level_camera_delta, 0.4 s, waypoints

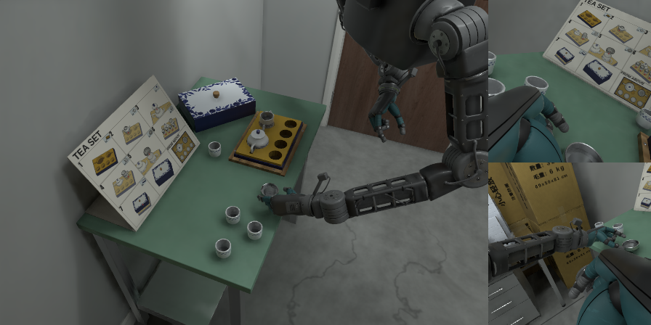R 463 800 895, 34 61 -72, -90 0 -43, 39, tips 15 10 124, 15 84 126, 6 43 74, -10 40 66. L 88 931 765, -29 55 79, 94 0 34, 50, tips 15 -2 125, 15 -91 126, 6 -43 74, -10 -41 66. Base. Camera 970, 0 72 70, 100 0 0

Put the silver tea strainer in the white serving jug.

R500500500t500500500i500500500m500500500r500500500 L493513518500500500492t500495500i500505500m500500500r500500500 B500500500
